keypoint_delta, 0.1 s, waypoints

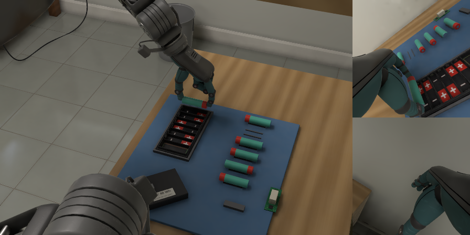R 35 520 210, 0 100 0, 93 0 -36, 96, tips 15 -12 123, 21 106 124, 4 106 125, -13 107 122. L 42 768 949, 0 100 0, -93 0 36, 41, tips 15 -8 125, 15 -83 125, 6 -45 63, -11 -42 56. Camera 830, -1 66 75, 100 1 0

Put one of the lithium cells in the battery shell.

R500500500500500500500500500 L498501501514499494486500505t501482499i502518499m500500500r500500500
